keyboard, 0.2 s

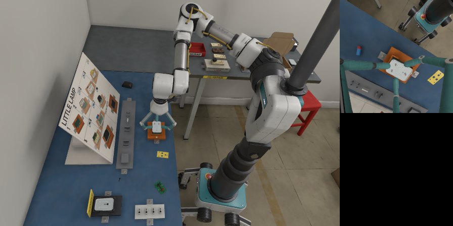R 33 848 653, -1 100 4, 7 4 -100, 43, tips 0 -24 166, 26 14 167, -26 14 168. Base. Camera 864, 9 74 66, 99 -12 0

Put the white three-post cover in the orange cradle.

> a1 f4 w1 i1 j1 x14
